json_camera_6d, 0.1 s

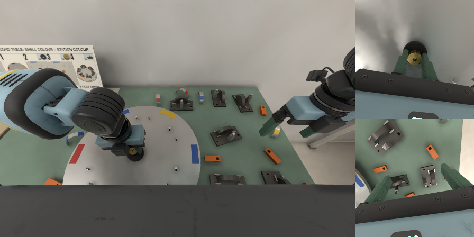R 310 40 343, 0 59 81, 100 3 -3, 110. L -149 107 400, 0 58 81, 100 -7 6, 29. Base. Head 0 54. Camera 1307, 0 -59 -81
{"right": {"position": [0.310, 0.040, 0.343], "rotation": [0.038, -0.810, 0.585, 0.999, 0.029, -0.025], "gripper": 0.110}, "left": {"position": [-0.149, 0.107, 0.400], "rotation": [-0.095, -0.811, 0.578, 0.995, -0.075, 0.058], "gripper": 0.029}, "base": [0.000, 0.000, 0.000], "head": [-0.002, 0.944]}

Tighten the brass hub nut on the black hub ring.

{"right": {"position": [0.310, 0.041, 0.343], "rotation": [0.038, -0.810, 0.585, 0.999, 0.029, -0.025], "gripper": 0.110}, "left": {"position": [-0.148, 0.108, 0.399], "rotation": [0.367, -0.757, 0.541, 0.930, 0.305, -0.206], "gripper": 0.000}, "base": [0.000, 0.000, 0.000], "head": [-0.001, 0.944]}
